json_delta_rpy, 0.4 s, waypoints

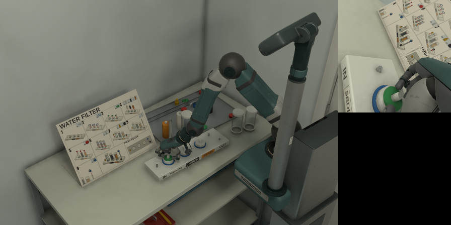R 449 291 47, 6 -3 -100, 77 64 3, 19, tips 17 23 106, 17 70 107, 6 43 65. Base. Camera -696 1084 1378, 65 -46 -61, -58 -81 -1

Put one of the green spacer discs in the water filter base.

{"arm": {"position": {"x": -0.1, "y": -0.1, "z": -0.1}, "grip": 0.28, "thumb": {"thumb_x": -1.0, "thumb_y": -6.0, "thumb_z": 0.7}, "index": {"index_x": -0.8, "index_y": 6.4, "index_z": -0.1}, "middle": {"middle_x": 0.0, "middle_y": 0.0, "middle_z": 0.8}}}
